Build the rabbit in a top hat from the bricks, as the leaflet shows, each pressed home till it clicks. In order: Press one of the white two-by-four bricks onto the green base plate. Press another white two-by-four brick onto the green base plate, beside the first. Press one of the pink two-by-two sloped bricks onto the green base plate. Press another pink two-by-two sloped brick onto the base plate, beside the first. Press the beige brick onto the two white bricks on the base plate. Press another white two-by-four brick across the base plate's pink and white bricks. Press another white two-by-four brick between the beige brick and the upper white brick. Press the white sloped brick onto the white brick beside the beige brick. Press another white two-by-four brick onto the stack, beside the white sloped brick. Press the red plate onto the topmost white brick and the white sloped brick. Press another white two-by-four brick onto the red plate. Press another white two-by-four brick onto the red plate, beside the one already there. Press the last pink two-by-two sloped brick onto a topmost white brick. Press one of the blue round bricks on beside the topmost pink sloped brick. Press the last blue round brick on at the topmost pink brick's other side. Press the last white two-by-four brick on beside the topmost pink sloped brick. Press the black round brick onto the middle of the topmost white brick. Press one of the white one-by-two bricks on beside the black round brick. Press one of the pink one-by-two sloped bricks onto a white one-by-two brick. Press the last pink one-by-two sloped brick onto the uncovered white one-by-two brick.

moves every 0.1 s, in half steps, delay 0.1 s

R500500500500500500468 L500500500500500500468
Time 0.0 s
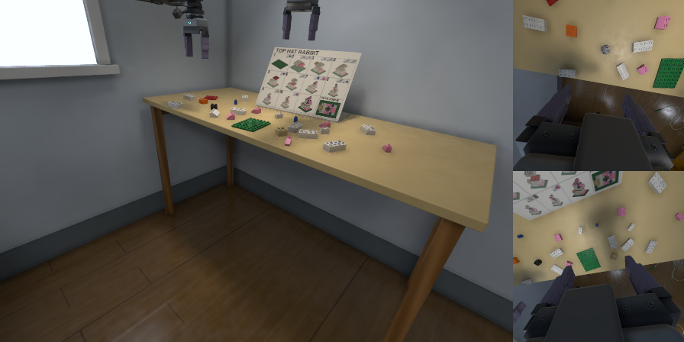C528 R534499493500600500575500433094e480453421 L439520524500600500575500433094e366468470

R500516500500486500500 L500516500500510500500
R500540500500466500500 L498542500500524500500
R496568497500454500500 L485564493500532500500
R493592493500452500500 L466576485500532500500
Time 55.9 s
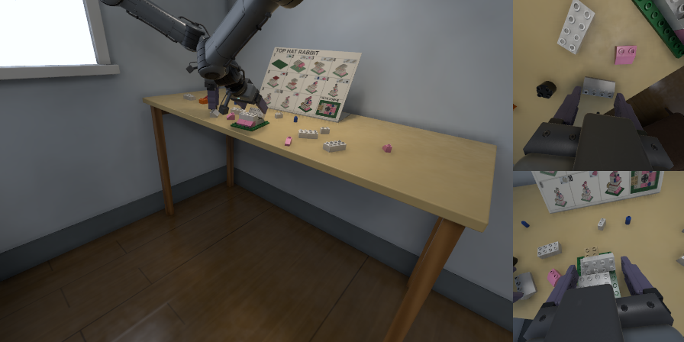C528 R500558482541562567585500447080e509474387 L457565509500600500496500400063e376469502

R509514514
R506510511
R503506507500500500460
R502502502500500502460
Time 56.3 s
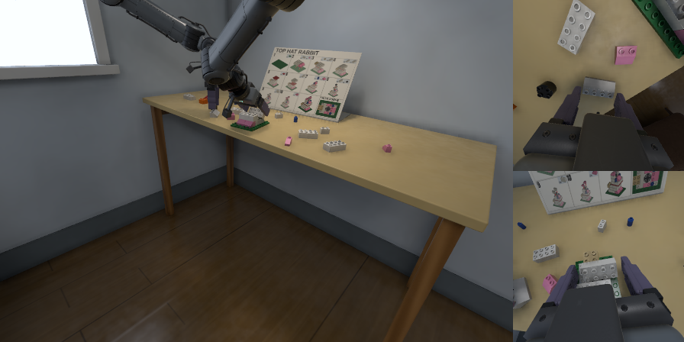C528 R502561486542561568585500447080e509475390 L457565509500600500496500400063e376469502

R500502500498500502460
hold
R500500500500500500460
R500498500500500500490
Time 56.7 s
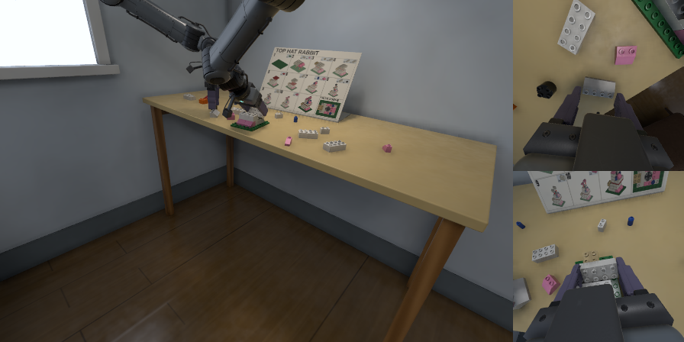C528 R502561486541562567585500447063e509475390 L457565509500600500496500400063e376469502

R500498500500500500490
R500494500500500500490
R498488500
R498482500493500503500
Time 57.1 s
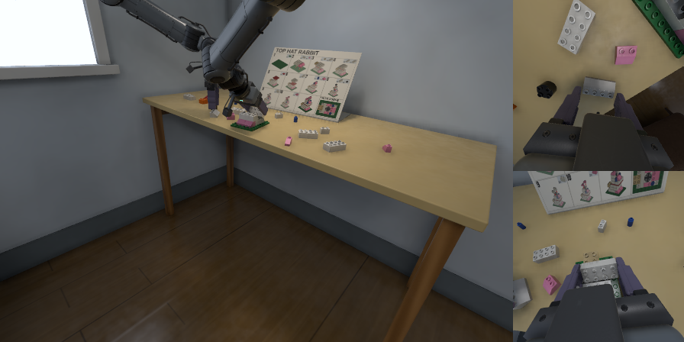C528 R502560486541562567585500447062e509475390 L457565509500600500496500400063e376469502

R500478500486500507500
R499480504474500515500
R497484505463500523500
R493490507453500529500e517504516
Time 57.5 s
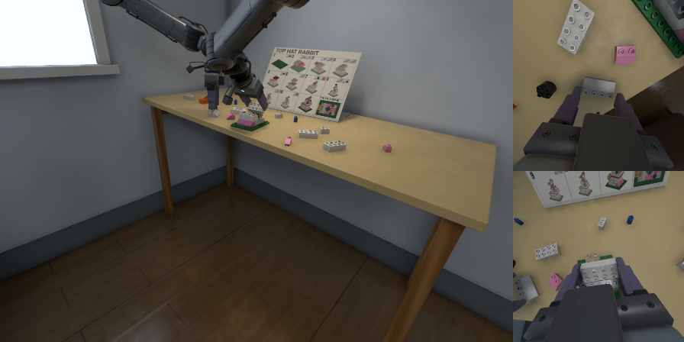C528 R501556486535575557585500447062e511474387 L457565509500600500496500400063e376469502

R493496507447500530500
R493504507447500532500
R491510506449500530500
R493510503456500526500
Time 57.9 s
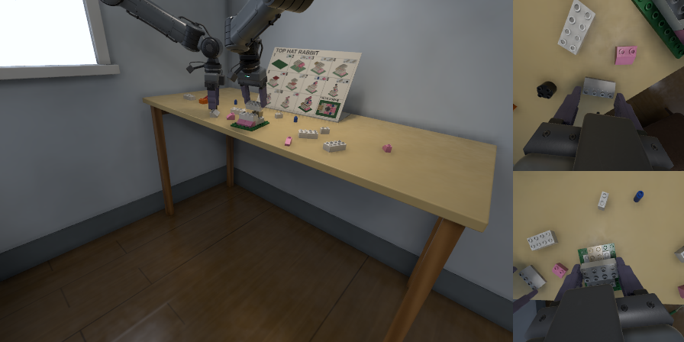C528 R500555487514596523585500448062e513476393 L457565509500600500496500400063e376469502

R496512501467500520500
R496512499479500514500
R498508498488500508500
R500502498493500503500
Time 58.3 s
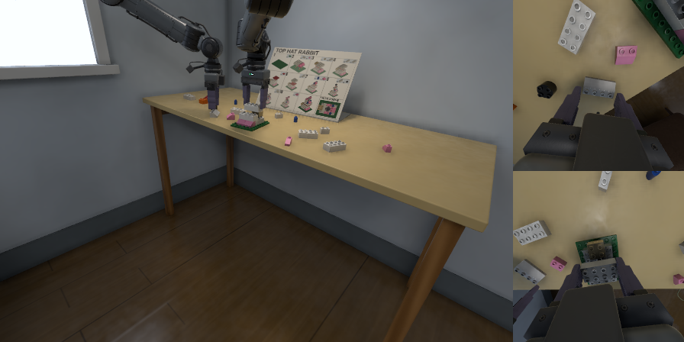C528 R499558488501600502585500448062e504478401 L457565509500600500496500400063e376469502

R500500500
hold
hold
R500508500
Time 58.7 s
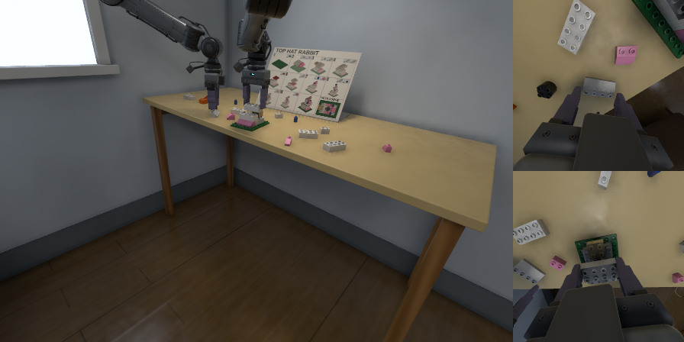C528 R498558488500600500585500448062e503478402 L457565509500600500496500400063e376469502

R500514500
R500516500
R500518500
R500518500
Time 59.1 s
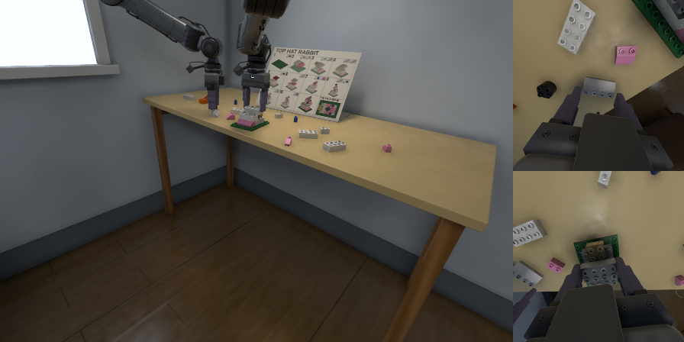C528 R499561488500600500585500448062e502478403 L457565509500600500496500400063e376469502

R500516500
R500516498
R500518498
R500520500
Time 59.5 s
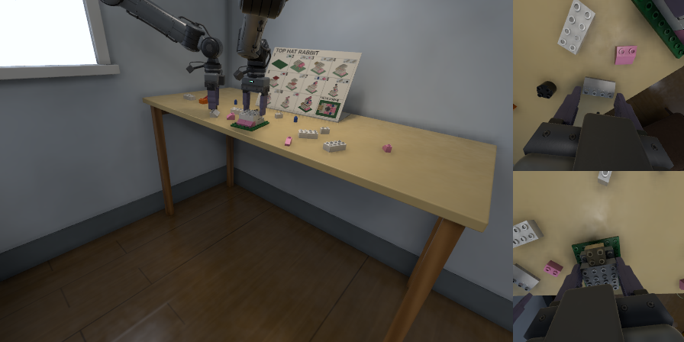C528 R499564488500600500585500448062e500478404 L457565509500600500496500400063e376469502

R500526498
R500522498
hold
hold
R500512498 L500500502500500500515
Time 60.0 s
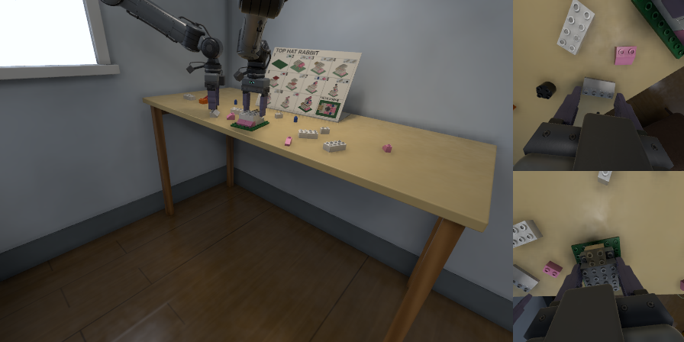C528 R499565488500600499585500448062e500478405 L457565509500600500496500400063e376469502

R498504500 L500500500
R498502500 L502502498
L504502499
L502502500
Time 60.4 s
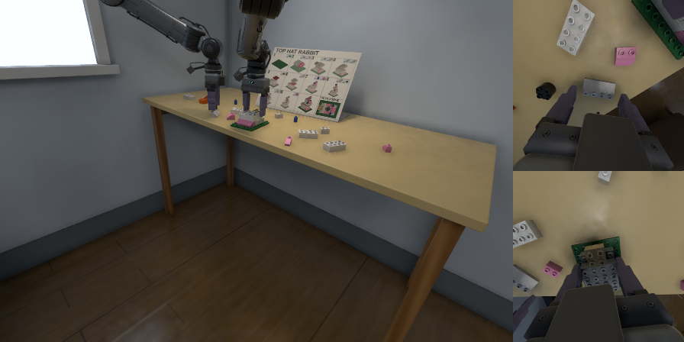C528 R498565488500600499585500448062e500478404 L457565509500600500496500400078e377470502

R500502500 L502504500
L500516500
L500526500
L500524500
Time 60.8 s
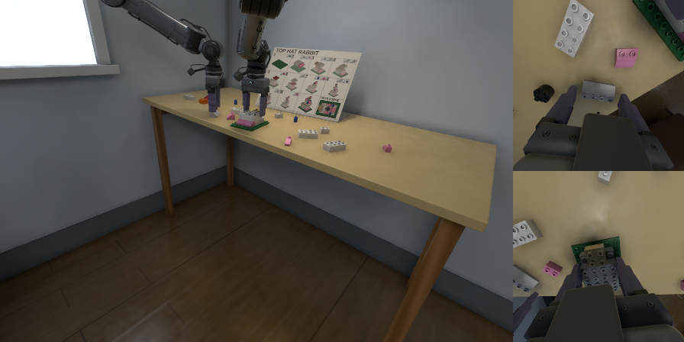C528 R498565488500600500585500448062e500478404 L457568509500600500496500400078e378470503

R500502500500500500510 L500518500500500500460
R500502500500500500509 L500510500500500500460
L500502500500500500460
hold
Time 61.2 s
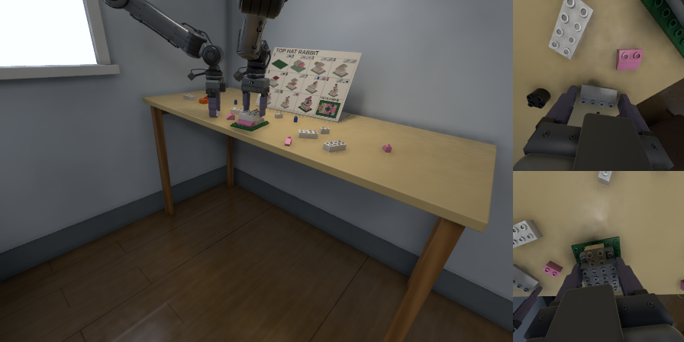C528 R498565488500600499585500448062e500478404 L458571509500600500496500400078e380471504

L500500500500500500460
L500500500500500500460
R500496500 L500496500500500500490
R502478498 L502476498500500500490
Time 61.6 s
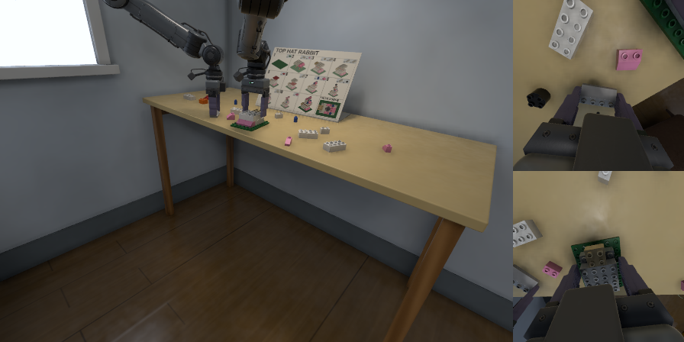C528 R498565488500600499585500448071e500478404 L458571508500600500496500400063e379471504

R512460492500498500507 L504456499500500500490
R540460475500492500500 L504468499
R568472455500484500500 L502490498
R592488441500476500500
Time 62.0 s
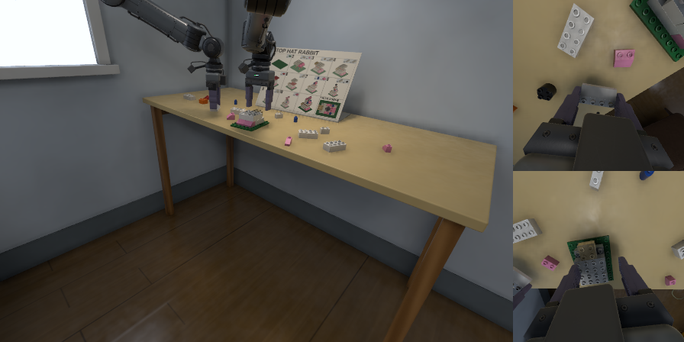C528 R504557484500600500588500452073e503477400 L458564508500600500496500400063e377470502

R603502433500472500500 L505496495500496500500
R606512432500470500500 L535476481500478500500
R606518430500468500500 L571456461500456500500
R606522430500468498500 L601458445500436500500
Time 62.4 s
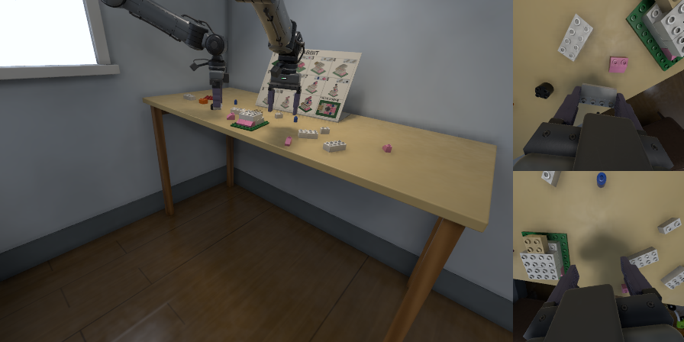C528 R527558469499600500596501472078e497474389 L463561505500600500509500400063e379471501

R596524438500470498500 L615474438500422500500
R568524455500474500500 L615490438500416500500
R542522476500480500500 L606500442500418500500
R518514489 L579506455500430500500
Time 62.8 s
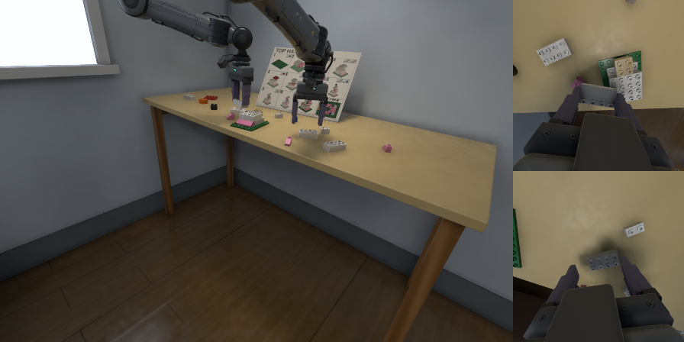C528 R544563457499600500600501494078e494474390 L488556491500600500563500423063e398477498

L549510471500446500500
L521510488500470500500
L505504497
hold
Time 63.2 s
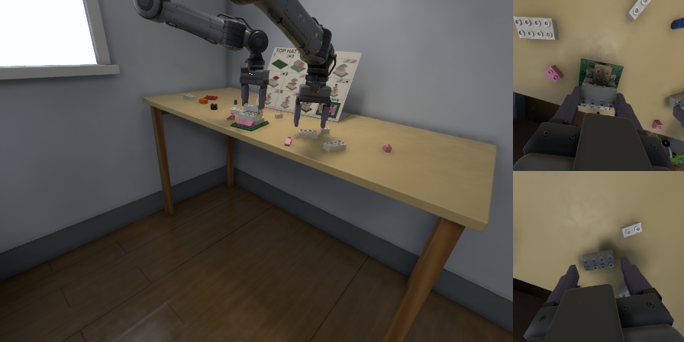C528 R546564456500600500600500496078e495474391 L497558486500600500585500448063e412479493

R500500500
hold
L500502500
L500506500
L500514500
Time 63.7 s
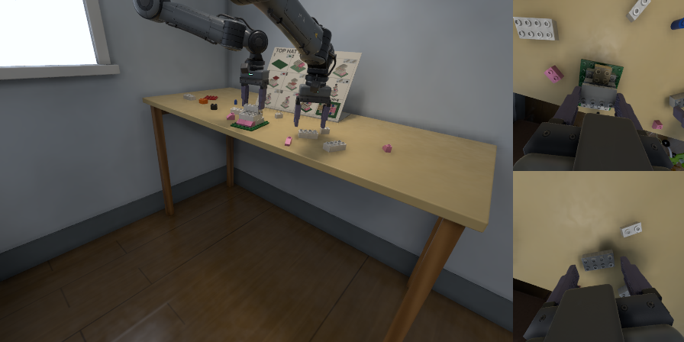C528 R546564456500600500600500496078e495474391 L497558486500600500585500448063e412479493

L500518500
L498520500
L498526500
L498524500
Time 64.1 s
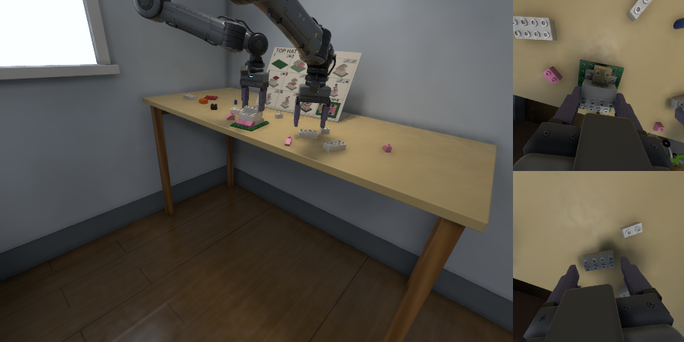C528 R546565456500600500600500496078e495474391 L497560486500600499585500448063e412479492

hold
hold
R500516498 L498512500
R501532496 L500504500
R498530498500498500500 L500502500
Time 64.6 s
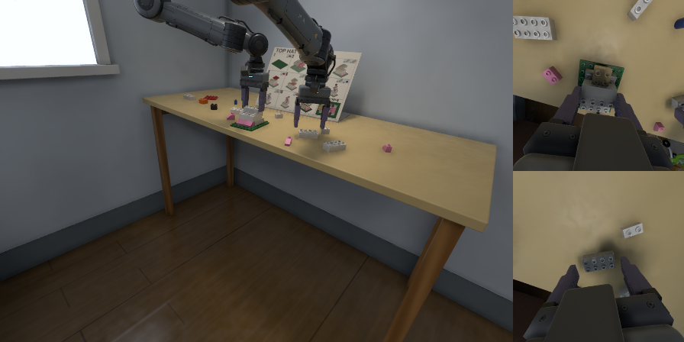C528 R546566456500600500600500496078e496474391 L497560486500600499585500448063e412479492

R498520500500498500460 L500502500500500500510
R502508500500500500460
R502502498500500500460
hold
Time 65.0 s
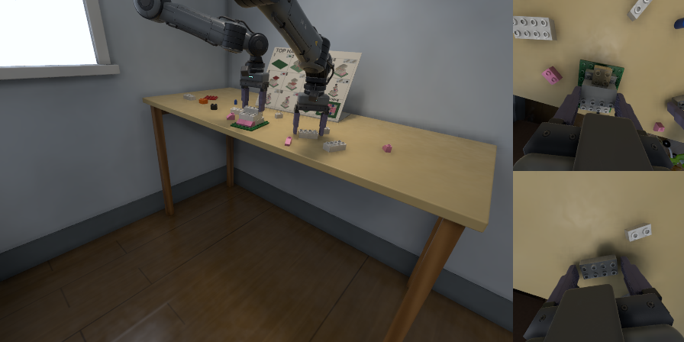C528 R546571456500600500600500497078e498475391 L498560486500600500585500448063e412479492

R498500500498500500460 L500500500
R500500500498500500490
R500496500500500500490 L500496502
R498478502500500500490 L497476505
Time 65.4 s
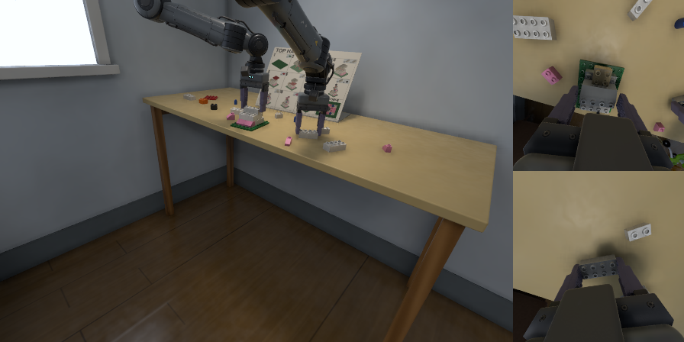C528 R546571456500600499600500497062e498475391 L497560486500600500585500448073e412479492

R489456506500502500500 L491458514500500500490
R460442518500508500500 L474462546500496500500
R427438530500516500500 L457476581500492500500
R401446543500524500500 L440490604500488500500
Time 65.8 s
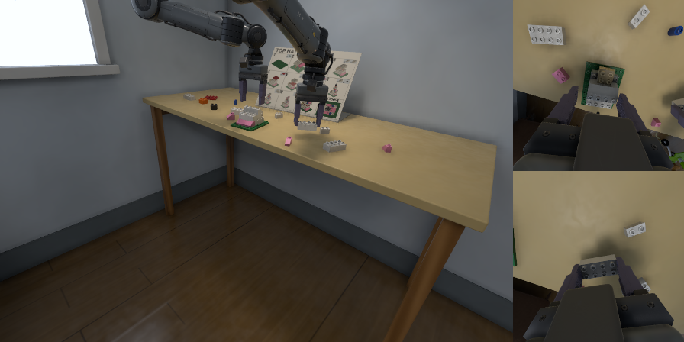C528 R542562457500600499600500494062e494473389 L495553491500600500586500449069e408479495

R390456549500530500500 L436502613500486500500
R384468550500532500500 L437510618502486500500
R383480552502530500500 L439514618502486500500
R384492550502530502500 L437514620500484500500
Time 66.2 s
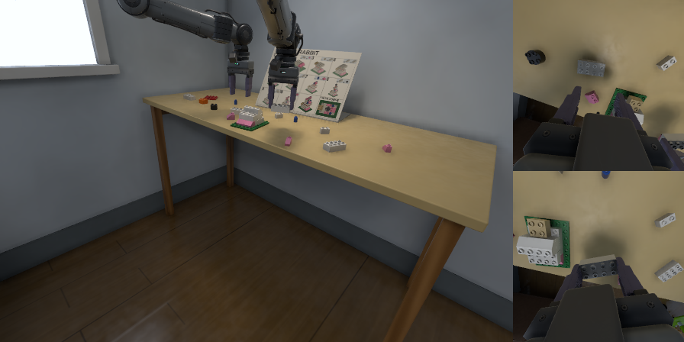C528 R518552468500600499596499473062e501472383 L482553515500600499590500457063e398477490

R391502545500530502500 L434514621500484500500
R418510532500526500500 L433516619502484502500
R451514521500520500500 L435514619502484502500
R478510510500510502500 L435514619502484500500
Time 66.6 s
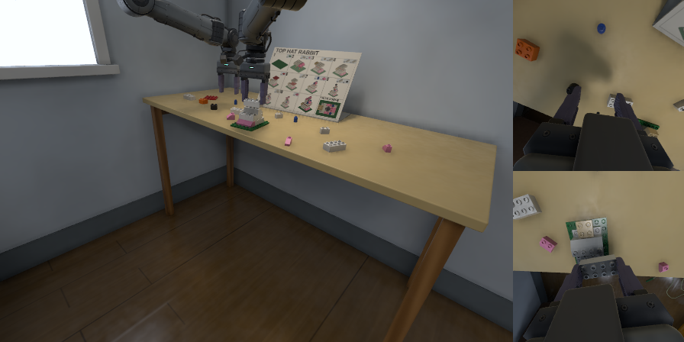C528 R496552478501600500588499452062e510476392 L467556542500600499595500468063e403477484

L435514619502486500500
L435514617502486500500
L437514618500484500500
L437514616500484500500
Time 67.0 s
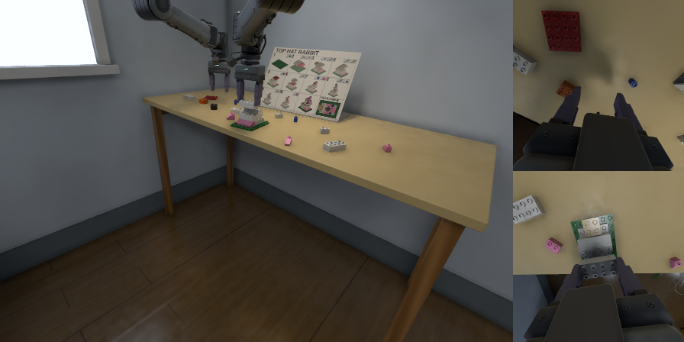C528 R493553479500600500585500448062e509476394 L453559569500600500598500480063e414479491

R500500502 L441514608502486500500
L456518577502488500500
L474520546502490500500
L490514518
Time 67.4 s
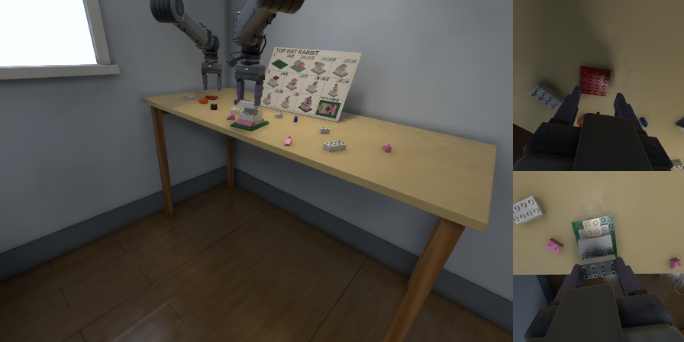C528 R493553479500600500585500448062e509476394 L441563592500600500600500490063e419479508

L497504505
L498500500500500502500
hold
hold
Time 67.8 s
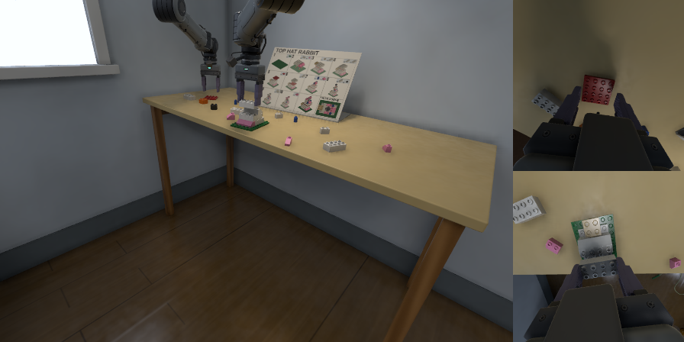C528 R493553479500600499585500448062e509476394 L439565594500600500600500493063e420479511

R498508500
R498516500
R500518500 L500500500
R500516502
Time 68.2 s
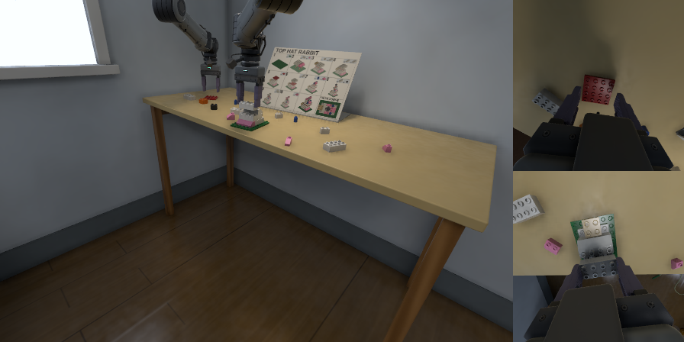C528 R493555479500600499585500448062e508476395 L439565594499600500600501493063e419479511

R500514500
R500512500
R500514500500502500500
R500518500
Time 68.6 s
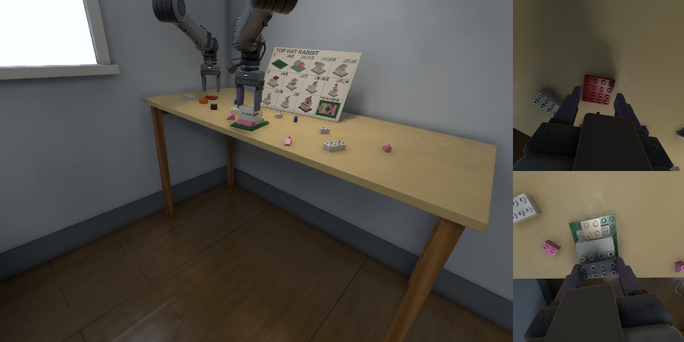C528 R493558479500600499586500448062e506477395 L440565594499600500600501493063e419479511

R500522498
R500524498
R500522498
hold
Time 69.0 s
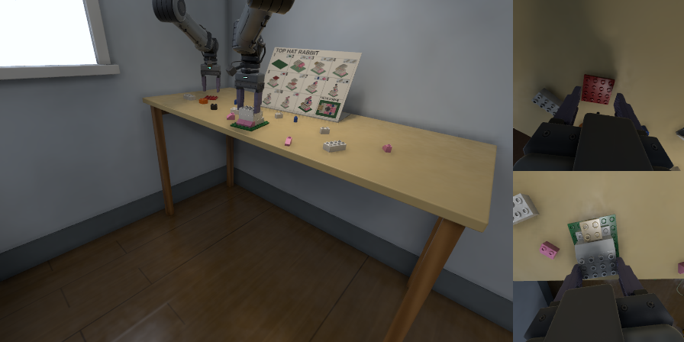C528 R493560479500600500585500447062e505476396 L440565594500600500600500493063e419479511

hold
R500512498 L498518502
R500504500 L498536502
R500502500 L498534500
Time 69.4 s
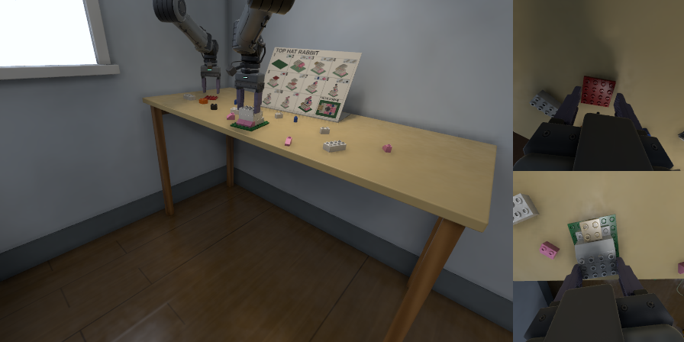C528 R493560479500600500585500447062e505477395 L439568594499600500600501493063e420479512

R500500500500500500510 L500522500500500498460
L500510500500500500460
L500504498500500500460
hold
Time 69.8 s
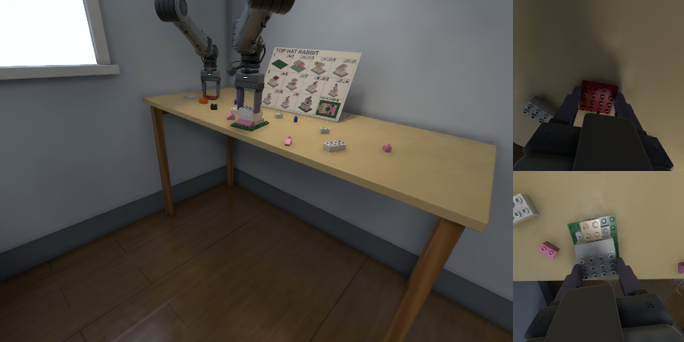C528 R493560479500600499585500447062e505477395 L439572594500600500600500493060e420478514

L498500500500500500490
L500500500500500500490
R500498500 L500498500500500500490
R502480498 L502478498
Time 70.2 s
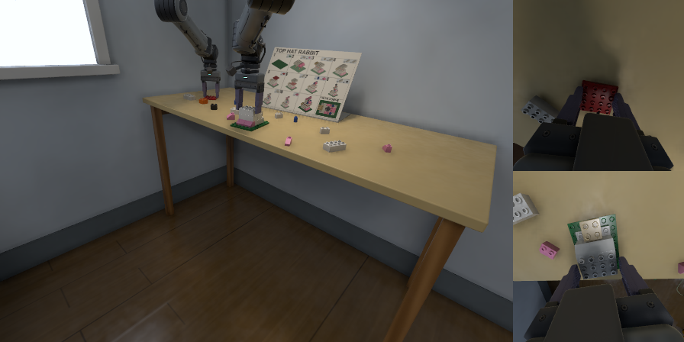C528 R493560479500600499585500447072e505477395 L439572594500600500600500493056e420478514

R512460492500500500474 L504458491
R538460473500506500500 L518454463500504500500
R567472452500512500500 L534458435500506500500
R586488438500518500500 L546472407500510500500
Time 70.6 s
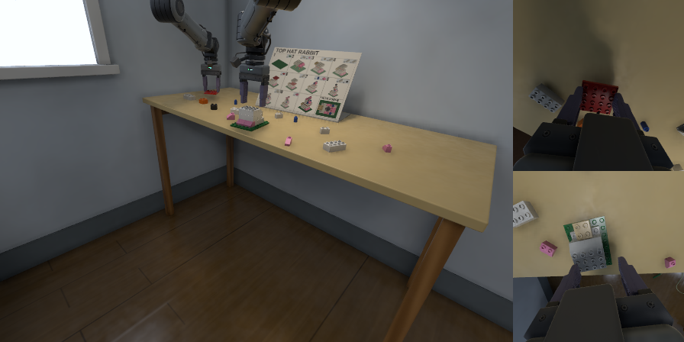C528 R499552475500600500583500445063e508475391 L442563589500600500600500491056e419479508

R600502433500522500500 L553482392500514500500
R602512429500524500500 L556486387500514500500
R605518428500524498500 L558486387498514500500
R605520428500524498500 L558488387498514500500
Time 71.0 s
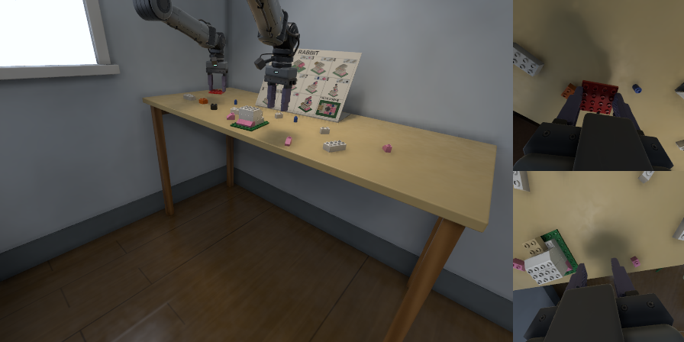C528 R521553460499600500573501431046e493469380 L453559565500600501598500481056e413479490

R607522428498524498500 L557488389500512500500
R605524428498524500500 L555486389500512500500
R604524429500524500500 L558486387498514500500
R597524434500526498500 L559486390498514500500
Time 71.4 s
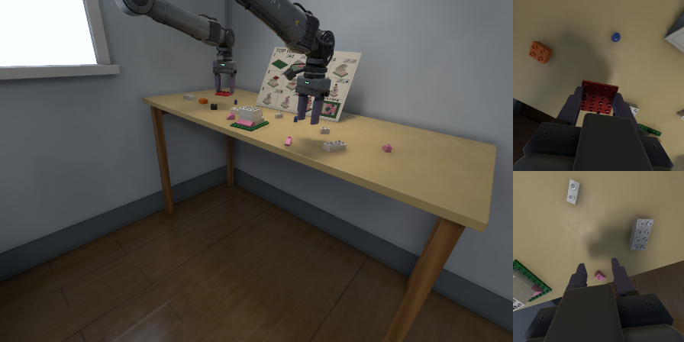C528 R544558443499600500559500419046e477469391 L466555539499600500596501471056e402477482

R588524440500524498500 L557488389498514500500
R564524456500520500500 L558488387498514498500
R538522475500516500500 L558488387500514498500
R518514489 L556492387500514500500
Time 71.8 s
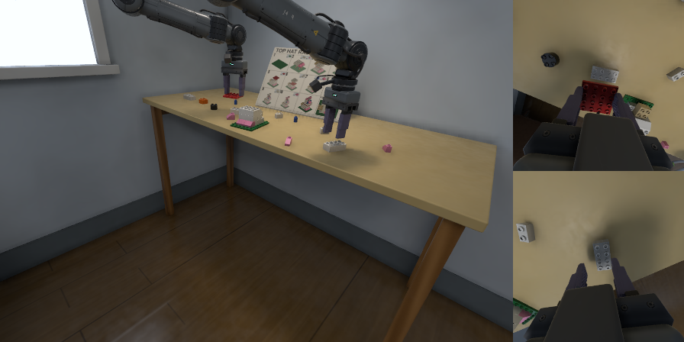C528 R561563431499600500544501410046e480474405 L478553514500600500592500461056e395476488

L555496389498514502500
L555498391498514500500
L551502400498514500500
L535508428498512500500
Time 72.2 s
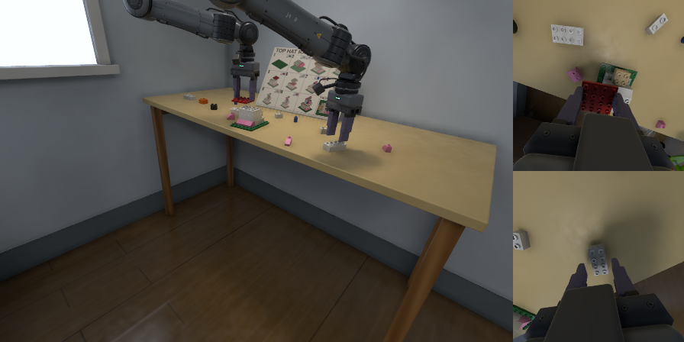C528 R562564430500600500543500410046e482475406 L490552489500600500588500452056e402478496

L524510454500508500500
L510508480500504500500
L503502495
hold
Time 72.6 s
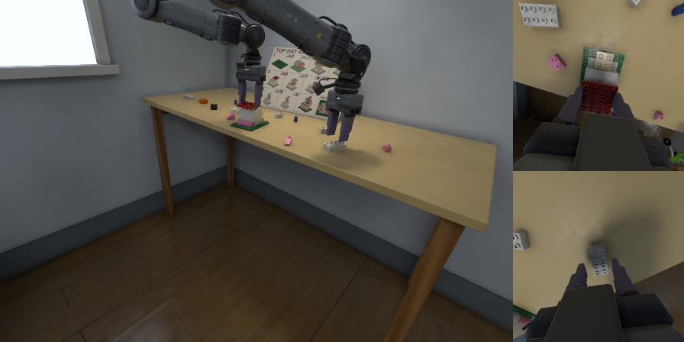C528 R562564430500600500543500410046e482475406 L494554481500600500585500447056e410479495

hold
L500504500
L500508500
L500514500
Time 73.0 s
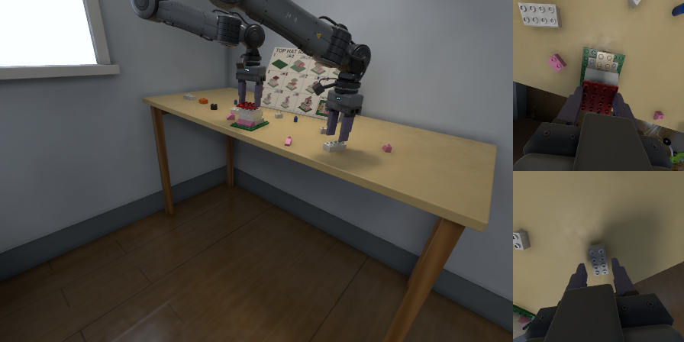C528 R562564430500600500543500410046e482475406 L494554481500600500585500447056e409479495

L500520500
L498524500
L496530499e499502494
L496532499
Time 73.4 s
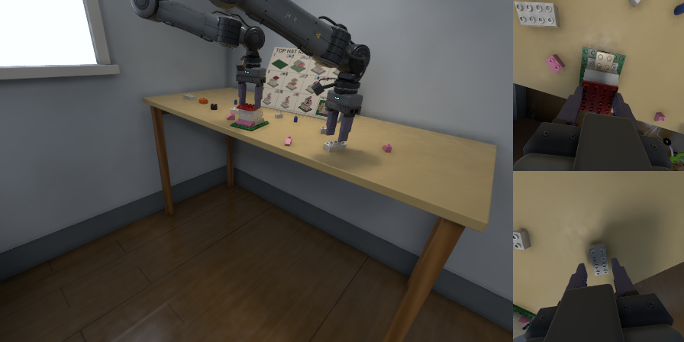C528 R562565430500600500543500410046e482474406 L494556481500600500585500447056e410479494

hold
hold
R501516496 L498514500
R501532496 L498504500
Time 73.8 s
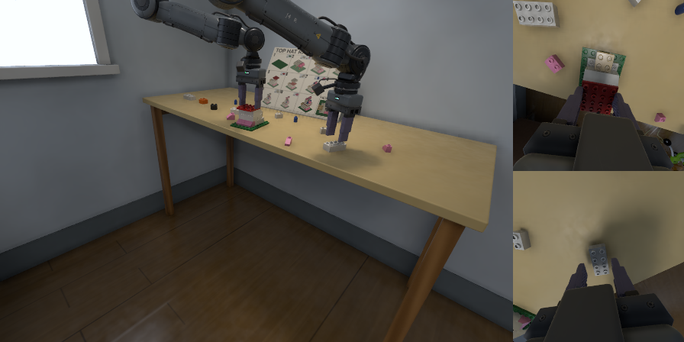C528 R562565430500600500543500410046e482475406 L494556481500600500585500447056e410479494

R498530498 L498502500
R500518502500502500460 L498500500500500500510
R500508500500502500460 L498500500500500500506
R500502500500500500460
